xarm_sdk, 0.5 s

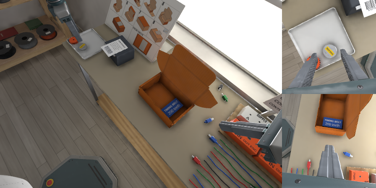R 685 -208 200, 2 47 -88, 100 -4 0, 0. L 584 531 93, 16 -5 -99, -30 -95 0, 60. Base. Camera 389 -88 601, 37 29 -88, 74 -67 9
right.set_servo_cartesian([684.9, -207.5, 200.3, -179.9, -28.1, 87.5])
right.set_gripper_position(0)
left.set_servo_cartesian([583.9, 531.3, 92.8, 179.9, -9.9, -17.6])
left.set_gripper_position(399)
base.move(0.0, 0.0, 0.0)

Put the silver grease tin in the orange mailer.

right.set_servo_cartesian([685.2, -207.1, 200.1, -179.9, -28.1, 87.5])
left.set_servo_cartesian([583.6, 530.8, 22.8, 179.9, -10.0, -17.6])
base.move(-0.1, 0.1, 0.0)
